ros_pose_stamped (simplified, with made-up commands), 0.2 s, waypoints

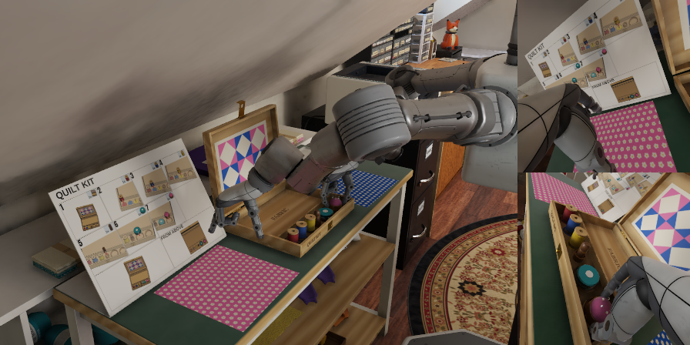R 491 76 33, 0 0 -100, 70 71 0, 27, tips 13 19 134, 16 75 136, 7 48 68, -11 46 60. L 545 503 119, 0 0 -100, -90 -43 0, 73, tips 9 10 133, 17 -111 135, 7 -47 81, -11 -43 72. Base. Camera -113 1351 738, 52 -75 -40, -82 -57 0
right_pose: {position: {x: 0.4908, y: 0.0756, z: 0.0326}, orientation: {x: 0.378, y: 0.926, z: 0.001, w: 0.000}}
right_gripper: {position: 0.0267}
right_thumb: {thumb_x: 0.0134, thumb_y: 0.0187, thumb_z: 0.1339}
right_index: {index_x: 0.0161, index_y: 0.0750, index_z: 0.1355}
right_middle: {middle_x: 0.0068, middle_y: 0.0484, middle_z: 0.0679}
right_ring: {ring_x: -0.0107, ring_y: 0.0461, ring_z: 0.0604}
left_pose: {position: {x: 0.5448, y: 0.5027, z: 0.1195}, orientation: {x: -0.846, y: 0.532, z: 0.000, w: 0.001}}
left_gripper: {position: 0.0728}
left_thumb: {thumb_x: 0.0087, thumb_y: 0.0101, thumb_z: 0.1330}
left_index: {index_x: 0.0168, index_y: -0.1107, index_z: 0.1348}
left_middle: {middle_x: 0.0066, middle_y: -0.0471, middle_z: 0.0807}
left_ring: {ring_x: -0.0111, ring_y: -0.0430, ring_z: 0.0716}
base: {forward: 0.0000, left: 0.0000, turn_left: 0.000}

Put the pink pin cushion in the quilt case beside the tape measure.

right_pose: {position: {x: 0.4905, y: 0.0757, z: 0.0360}, orientation: {x: 0.378, y: 0.926, z: 0.001, w: 0.000}}
right_gripper: {position: 0.0287}
right_thumb: {thumb_x: 0.0128, thumb_y: 0.0167, thumb_z: 0.1339}
right_index: {index_x: 0.0161, index_y: 0.0767, index_z: 0.1355}
right_middle: {middle_x: 0.0068, middle_y: 0.0484, middle_z: 0.0678}
right_ring: {ring_x: -0.0107, ring_y: 0.0457, ring_z: 0.0605}
left_pose: {position: {x: 0.5447, y: 0.5027, z: 0.1195}, orientation: {x: -0.846, y: 0.532, z: 0.000, w: 0.001}}
left_thumb: {thumb_x: 0.0088, thumb_y: 0.0099, thumb_z: 0.1331}
left_index: {index_x: 0.0166, index_y: -0.1125, index_z: 0.1348}
left_middle: {middle_x: 0.0064, middle_y: -0.0469, middle_z: 0.0809}
left_ring: {ring_x: -0.0110, ring_y: -0.0430, ring_z: 0.0724}
base: {forward: 0.0000, left: -0.0001, turn_left: 0.000}
